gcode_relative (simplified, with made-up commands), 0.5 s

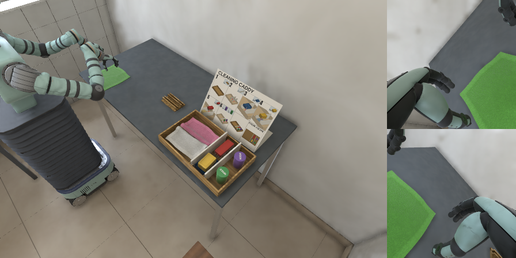R 511 -61 948, 0 0 -100, 100 -2 0, 55, tips 13 6 104, 18 73 105, 3 73 105. L 515 114 948, 0 0 -100, -100 2 0, 54, tips 13 -6 105, 18 -73 105, 3 -73 105. Base. Camera 16 -1331 1858, 44 44 -78, 71 -71 0

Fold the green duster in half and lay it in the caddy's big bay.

T1 G91 G1 X2.7 Y8.1 Z-49.5 A-0.1 B0.1 C0.5 S54.2
T2 G91 G1 X1.2 Y9.0 Z-49.1 A0.1 B0.1 C0.5 S54.3
